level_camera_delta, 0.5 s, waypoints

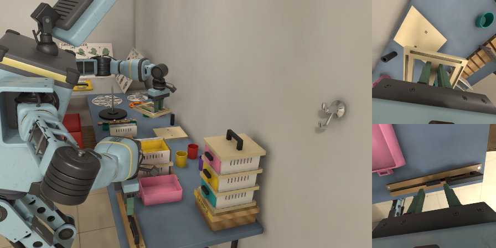R -147 668 827, 0 100 0, 35 0 -94, 48. L -106 590 1501, -1 100 0, -67 0 -74, 17. Base. Camera 738, 3 40 92, 100 -6 0

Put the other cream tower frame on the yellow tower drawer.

R500500500 L529487327500433500483 B500500500
